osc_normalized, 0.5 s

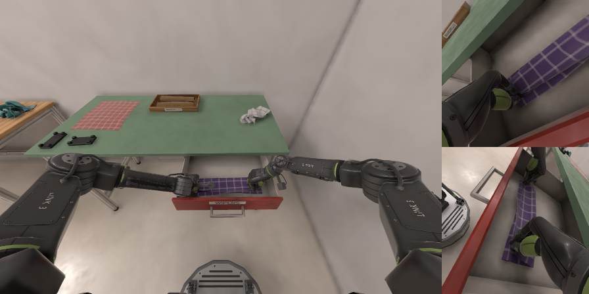R 477 -172 742, -8 -6 -100, 18 98 -7, 0, tips 12 47 124, 20 51 126, 3 53 127, -13 47 121, -27 49 109. L 473 123 739, -7 0 -100, -100 0 7, 0, tips 14 -45 124, 19 -53 126, 5 -49 125, -12 -47 122, -28 -49 109. Base. Head 0 45. Camera 105 0 1420, 71 0 -71, 0 -100 0

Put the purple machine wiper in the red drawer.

[-0.013, 0.000, -0.001, 0.000, 0.000, 0.000, 0.26, -0.017, -0.288, 0.073, 0.012, 0.252, 0.032, 0.001, 0.188, 0.020, 0.002, 0.143, -0.003, -0.001, 0.133, 0.002, -0.015, 0.002, 0.002, 0.012, 0.038, 0.001, 0.26, -0.021, 0.300, 0.078, 0.009, -0.243, 0.034, -0.006, -0.165, 0.018, -0.003, -0.134, -0.003, 0.004, -0.130, 0.002, 0.000, 0.000, 0.000, 0.000, 0.000]
